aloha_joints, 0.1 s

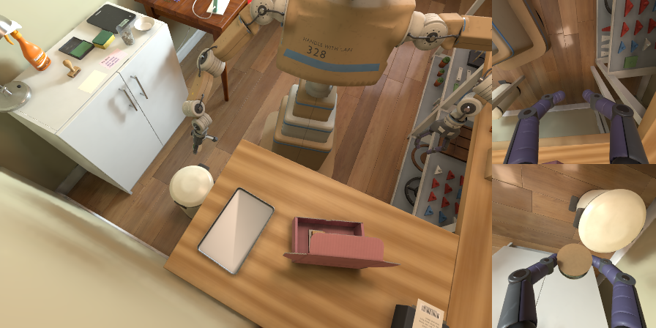R joints 28 44 -33 56 -57 -46 67, 350 -532 568, 2 -25 -97, 100 -1 2, 42, tips 0 -29 145, 0 29 146. L joints 21 99 -35 131 -60 -7 15, 266 450 801, 19 -7 -98, 34 94 0, 27, tips 0 22 146, 0 -22 146. Torso joints 417. Base. Camera 926 -132 1723, -42 -11 -90, -23 97 -1
[0.363, 1.727, -0.609, 2.279, -1.052, -0.126, 0.259, 0.21, 0.000, 0.022, 0.146, 0.000, -0.022, 0.146, 0.483, 0.770, -0.574, 0.982, -0.995, -0.809, 1.176, 0.33, 0.000, -0.029, 0.145, 0.000, 0.029, 0.146, 0.417, 0.000, 0.000, 0.000]

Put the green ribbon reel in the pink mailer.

[0.362, 1.729, -0.611, 2.281, -1.049, -0.127, 0.259, 0.22, 0.000, 0.022, 0.146, 0.000, -0.022, 0.146, 0.499, 0.980, -0.685, 1.194, -1.192, -0.519, 1.391, 0.21, 0.000, -0.014, 0.141, 0.000, 0.005, 0.139, 0.418, 0.000, 0.000, 0.000]
